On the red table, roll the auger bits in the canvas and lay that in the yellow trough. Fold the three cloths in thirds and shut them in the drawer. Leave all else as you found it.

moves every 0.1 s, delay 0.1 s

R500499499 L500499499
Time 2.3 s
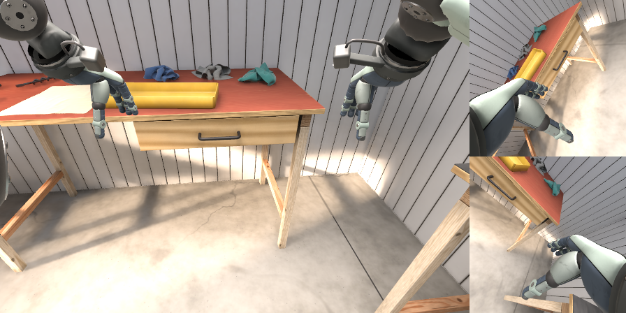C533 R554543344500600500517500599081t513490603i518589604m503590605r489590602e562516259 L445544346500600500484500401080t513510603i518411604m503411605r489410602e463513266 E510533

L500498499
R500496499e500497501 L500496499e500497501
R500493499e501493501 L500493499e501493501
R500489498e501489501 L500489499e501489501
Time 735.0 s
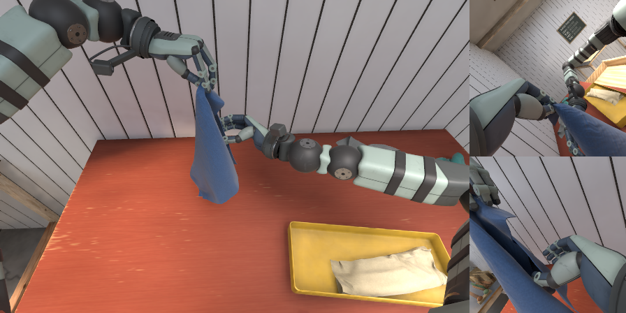C550 R492595347402517496496500600036t513515604i517563605m503563605r489564602e602578293 L486561343551584485416553511000t510463604i518462604m503459605r490462602e411547291 E497550

R503514498e501513498
R504513499e499513499
R504514499e500509499
R504514500
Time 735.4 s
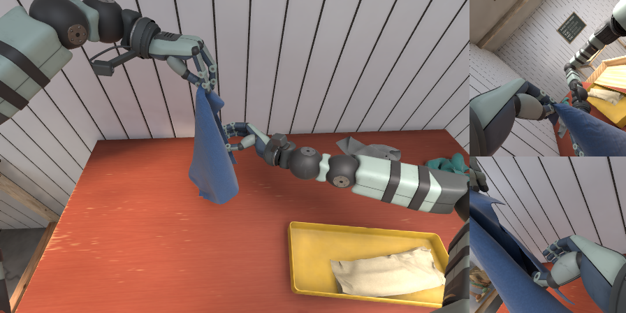C550 R493601347402517496496500600036t513515604i517563605m503563605r489564602e603582292 L486561343551584485416553511000t510463604i518462604m503459605r490462602e411547291 E497550

R504514500
R505514500
R505513499
R504512500
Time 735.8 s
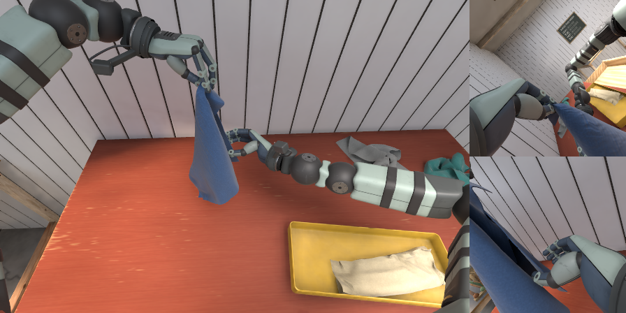C550 R495607348402517496496500600036t513515604i517563605m503563605r489564602e603585291 L486561343551584485416553511000t510463604i518462604m503459605r490462602e411547291 E497550

R503511500
R502509499
R502506499
hold
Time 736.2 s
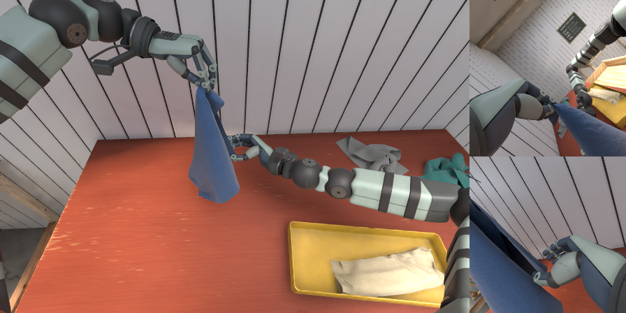C550 R497611348402517496496500600036t513515604i517563605m503563605r489564602e603587291 L486561343551584485416553511000t510463604i518462604m503459605r490462602e411547291 E497550

hold
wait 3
R498499498t500503500i500496500m500497500r500496500
R497499497t500504500i500495500m500495500r500495500
R496499496t500504500r500495500
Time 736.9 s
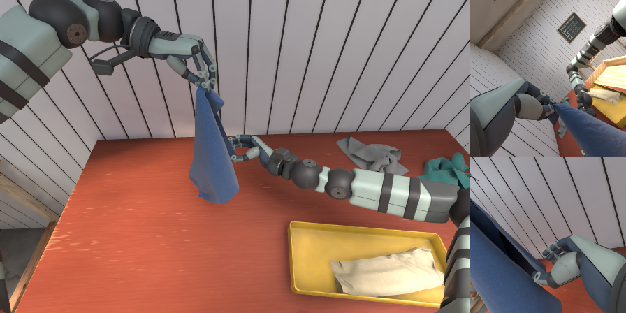C550 R496611348402517496496500600031t513517604i517560605m503561605r489561602e603587291 L486561343551584485416553511000t510463604i518462604m503459605r490462602e411547291 E497550

R497499496t500504500i500495500m500495500r500495500
R497498496i500495500m500495500r500495500
R497498496t500503500i500495500r500495500
Rt500503500i500495500m500495500r500495500
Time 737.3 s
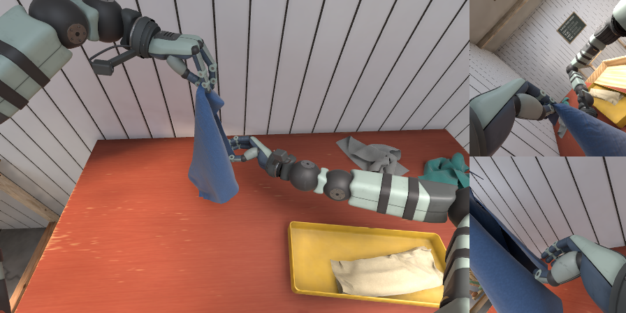C550 R495611347402517496496500600022t513520604i517555605m503555605r489555602e602587291 L486561343551584485416553511000t510463604i518462604m503459605r490462602e411547291 E497550

R499499498t499503500i500495500m500495500r500495500
Rt499503500i500495500m500495500r500495500
Rt500504500i500495500m500495500r500495500
Rt500504500i500495500m500495500r500495500
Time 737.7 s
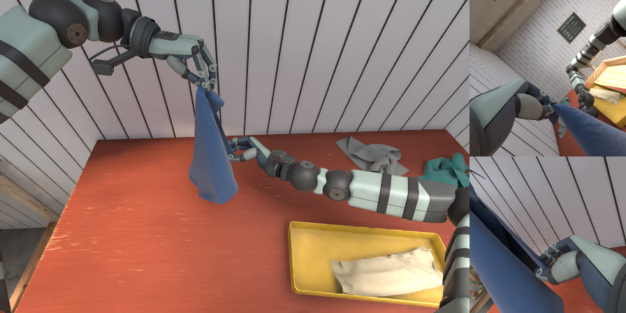C550 R495611346402517496496500600013t512524604i517549605m503549605r489549602e602587291 L486561343551584485416553511000t510463604i518462604m503459605r490462602e411547291 E497550

Rt500504500i500495500m500495500r500495500
Rt500504500i500494500m500495500r500495500
Rt500504500i500494499m500495500r500495500
Rt500504500i500494498m500495500r500495500
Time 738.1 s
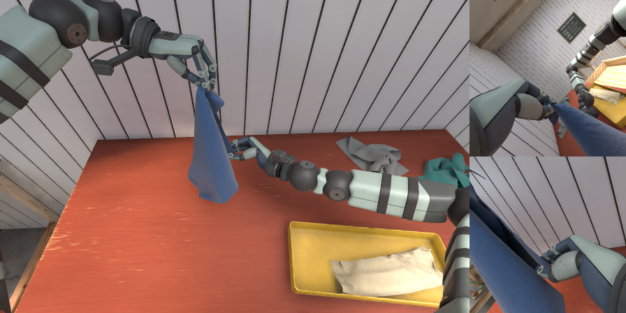C550 R495611346402517496496500600002t513529604i518543606m503543605r489543602e602587291 L486561343551584485416553511000t510463604i518462604m503459605r490462602e411547291 E497550

Rt500504500m500495500r500495500
Rt500505500i500497499m500496500
Rt500506500
Rt500507499
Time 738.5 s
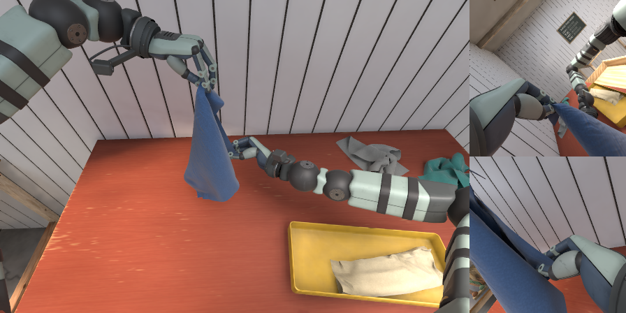C550 R495611346402517496496500600000t513530605i518542605m503540606r489539602e602587291 L486561343551584485416553511000t510463604i518462604m503459605r490462602e411547291 E497550

Rt501510497m500496498
Rt503525489i498487494m501491495
Rt505537478i497479488m502487492
Rt506540474i496476486m502487491
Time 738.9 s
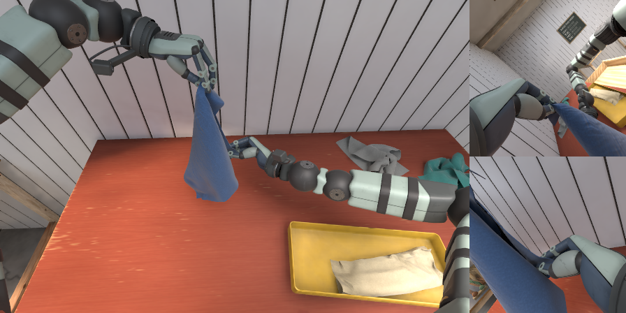C550 R495611346402517496496500600000t513533604i519542605m504538605r489538602e602587291 L486561343551584485416553511000t510463604i518462604m503459605r490462602e411547291 E497550

hold
hold
Rt506535476m502488493
hold
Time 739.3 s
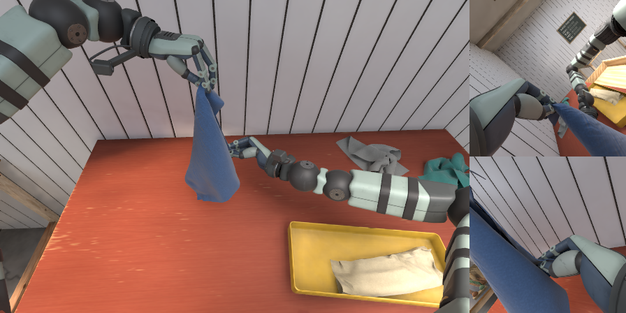C550 R495611346402517496496500600000t513536603i519542605m503538605r489538602e602587291 L486561343551584485416553511000t510463604i518462604m503459605r490462602e411547291 E497550

hold
R502497498500500498500 L497501497500498500500
R506495497501500495500 L494502497499495501500
R510491497503499491500 L490504496499492502500
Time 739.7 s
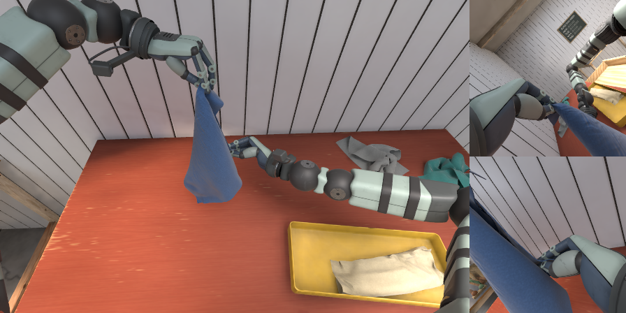C550 R496610346402520496496500600000t512537603i519542605m503538605r489538602e603585291 L485562343551585486415553507000t510463604i518462604m503459605r490462602e409548290 E497550

R511490496504498489500 L488504494499490502500
R512488496504498488500 L486505494498488502500
R512489496503498488500 L487506495498488502500
R513488496503498488500 L488506495498488503500
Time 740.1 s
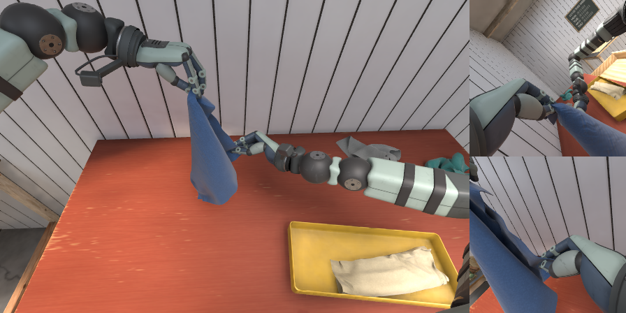C550 R501606345407536495493495600000t512537603i519542605m503538605r489538602e607577288 L480564342550586492414550493000t510463604i518461604m503459605r490462602e401550285 E497550

R513489496504498489500 L489506496499488503500
R512488496504498489500 L490506495499488503500
R511488496504498488500 L491507495498488502500
R510487496504498488500t506534477 L492507496498488502500
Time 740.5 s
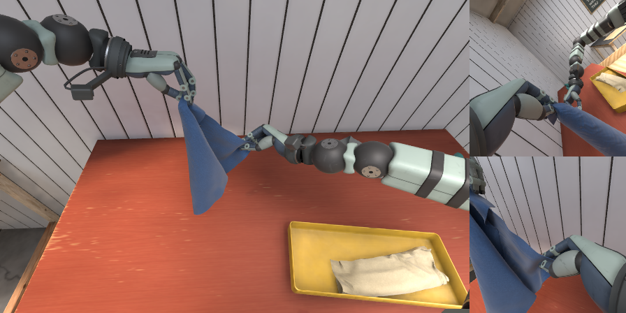C550 R506602344414551495489491599000t512537603i519542605m503538605r489538602e610570285 L476567341548588498414546477000t510463604i518461604m503459605r490462602e394551279 E497550

R510487496505498488500 L493507496498488502500
R509486496505499489500e501489497 L494507496498488503500e491506493
R508486496505499489500 L495508496498488503500e492506494
R508486496505498489500 L495509496498488502500
